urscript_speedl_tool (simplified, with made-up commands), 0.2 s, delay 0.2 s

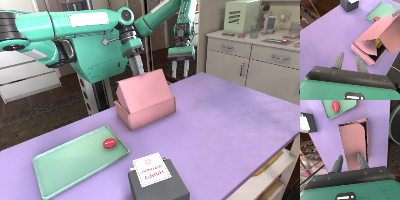R -71 286 733, 20 93 -32, -48 38 79, 46. L 101 335 790, -17 74 -65, -92 12 37, 39. Base. Camera 1276, -4 49 87, 100 8 0

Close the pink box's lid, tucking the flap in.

right: speedl(in_tool([0.000, 0.002, -0.002, 0.00, 0.00, 0.00]), a=5)
right: rq_move(148)
left: speedl(in_tool([0.093, -0.118, 0.102, -0.85, -0.57, 0.68]), a=5)
left: rq_move(117)
set_base([0.000, 0.000, 0.00])
